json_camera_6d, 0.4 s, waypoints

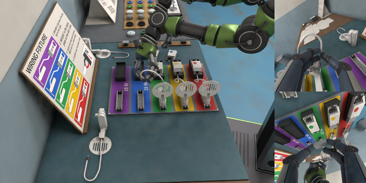R 104 -207 1107, 9 99 10, 96 -6 -27, 21, tips 0 -20 145, 12 23 147, -12 13 144. L 32 -51 929, 0 93 -38, -83 21 52, 0, tips 0 8 145, 12 -8 147, -12 -7 147. Base. Camera 764, -3 -73 -69
{"right": {"position": [0.104, -0.207, 1.107], "rotation": [0.262, -0.116, 0.958, 0.961, -0.063, -0.270], "gripper": 0.021, "thumb": [0.000, -0.020, 0.145], "index": [0.012, 0.023, 0.147], "middle": [-0.012, 0.013, 0.144]}, "left": {"position": [0.032, -0.051, 0.929], "rotation": [-0.558, -0.315, -0.768, -0.830, 0.210, 0.516], "gripper": 0.000, "thumb": [0.000, 0.008, 0.145], "index": [0.012, -0.008, 0.147], "middle": [-0.012, -0.007, 0.147]}, "base": [0.000, 0.000, 0.000]}

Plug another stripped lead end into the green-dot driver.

{"right": {"position": [0.104, -0.207, 1.108], "rotation": [0.262, -0.116, 0.958, 0.961, -0.063, -0.271], "gripper": 0.006, "thumb": [0.000, -0.013, 0.143], "index": [0.012, 0.010, 0.143], "middle": [-0.012, 0.013, 0.144]}, "left": {"position": [0.057, -0.063, 0.985], "rotation": [-0.273, 0.123, -0.954, -0.962, -0.007, 0.274], "gripper": 0.000, "thumb": [0.000, -0.014, 0.132], "index": [0.012, 0.011, 0.137], "middle": [-0.012, 0.012, 0.137]}, "base": [0.000, 0.000, 0.000]}
